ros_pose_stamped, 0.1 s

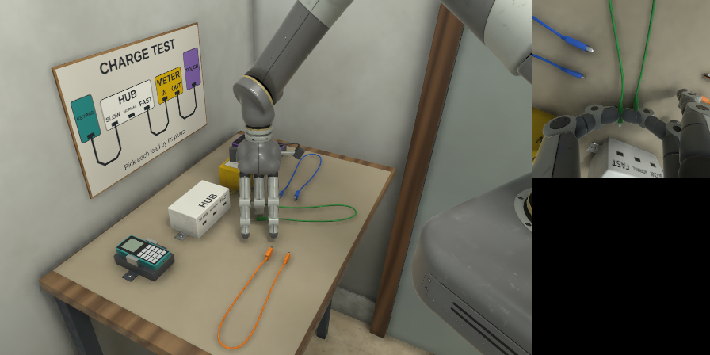R 610 113 19, -9 6 -99, -87 49 11, 1, tips 0 -15 157, 30 99 175, 0 10 157, -30 99 175. Base. Camera -57 481 591, 73 -42 -54, -51 -86 0
pose: {position: {x: 0.6097, y: 0.1130, z: 0.0195}, orientation: {x: 0.505, y: -0.861, z: -0.048, w: 0.026}}
gripper: {position: 0.0014}
thumb: {thumb_x: 0.0000, thumb_y: -0.0146, thumb_z: 0.1572}
index: {index_x: 0.0303, index_y: 0.0991, index_z: 0.1751}
middle: {middle_x: 0.0000, middle_y: 0.0101, middle_z: 0.1573}
ring: {ring_x: -0.0303, ring_y: 0.0991, ring_z: 0.1751}
base: {forward: 0.0000, left: 0.0000, turn_left: 0.000}

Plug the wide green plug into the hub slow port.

pose: {position: {x: 0.6091, y: 0.1107, z: 0.0231}, orientation: {x: 0.505, y: -0.861, z: -0.048, w: 0.027}}
gripper: {position: 0.0000}
thumb: {thumb_x: 0.0000, thumb_y: 0.0001, thumb_z: 0.1471}
index: {index_x: 0.0303, index_y: 0.0989, index_z: 0.1752}
middle: {middle_x: 0.0000, middle_y: -0.0115, middle_z: 0.1443}
ring: {ring_x: -0.0303, ring_y: 0.0989, ring_z: 0.1752}
base: {forward: 0.0002, left: 0.0000, turn_left: 0.000}
